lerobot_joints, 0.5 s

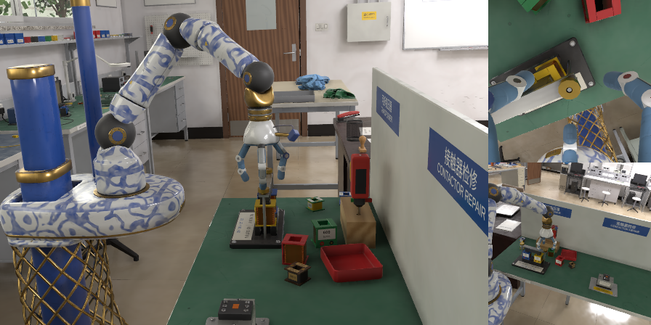R joints -25 34 -60 102 32 63 100, 484 -149 177, 1 -1 -100, -83 -56 0, 85, tips 0 -52 147, 43 25 147, -42 25 147. Torso joints 511. Base. Camera 574 -1365 545, -11 96 -26, 99 10 -4
{"j1.pos": -25.5, "j2.pos": 33.7, "j3.pos": -60.5, "j4.pos": 101.8, "j5.pos": 32.3, "j6.pos": 63.4, "j7.pos": 100.4, "grip.pos": 60, "thumb_x.pos": 0.0, "thumb_y.pos": -52.0, "thumb_z.pos": 146.9, "index_x.pos": 43.5, "index_y.pos": 25.1, "index_z.pos": 146.7, "middle_x.pos": -42.1, "middle_y.pos": 25.0, "middle_z.pos": 147.0, "t1.pos": 511.3, "forward.pos": 0.0, "left.pos": 0.0, "turn_left.pos": 0.0}

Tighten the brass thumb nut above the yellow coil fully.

{"j1.pos": -25.6, "j2.pos": 20.6, "j3.pos": -58.3, "j4.pos": 105.1, "j5.pos": 21.7, "j6.pos": 55.7, "j7.pos": 71.8, "grip.pos": 73, "thumb_x.pos": 0.0, "thumb_y.pos": -59.8, "thumb_z.pos": 146.8, "index_x.pos": 51.7, "index_y.pos": 29.5, "index_z.pos": 147.3, "middle_x.pos": -51.8, "middle_y.pos": 29.7, "middle_z.pos": 147.0, "t1.pos": 511.3, "forward.pos": -0.1, "left.pos": 0.0, "turn_left.pos": 0.0}
